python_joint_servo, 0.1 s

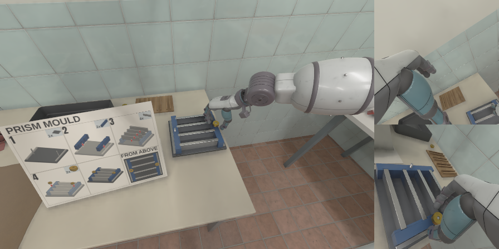R joints 124 69 -117 123 68 -37 24, 614 -231 76, 0 1 -100, 77 64 0, 46, tips 21 25 153, 30 90 155, 5 92 155. L joints 130 16 -59 96 69 -115 69, 664 -72 588, 0 0 -100, -100 0 0, 119, tips 22 14 152, 30 -130 154, 6 -130 154. Torso joints 460. Base. Head -11 49. Camera 203 -16 575, 65 -13 -75, -20 -98 0
right.servo_j([2.157, 1.200, -2.039, 2.149, 1.179, -0.649, 0.417])
right.gripper.move(0.046)
right.move_thumb(0.021, 0.025, 0.153)
right.move_index(0.030, 0.090, 0.155)
right.move_middle(0.005, 0.092, 0.155)
left.servo_j([2.273, 0.281, -1.023, 1.670, 1.208, -2.012, 1.202])
left.gripper.move(0.119)
left.move_thumb(0.022, 0.014, 0.152)
left.move_index(0.030, -0.130, 0.154)
left.move_middle(0.006, -0.130, 0.154)
torso.move(0.460)
base.move(0.000, 0.000, 0.000)
head.move(-0.199, 0.852)

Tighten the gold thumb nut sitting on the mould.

right.servo_j([2.184, 1.208, -2.027, 2.160, 1.219, -0.676, 0.398])
right.move_middle(0.006, 0.092, 0.155)
left.servo_j([2.274, 0.280, -1.022, 1.670, 1.208, -2.013, 1.202])
head.move(-0.198, 0.853)
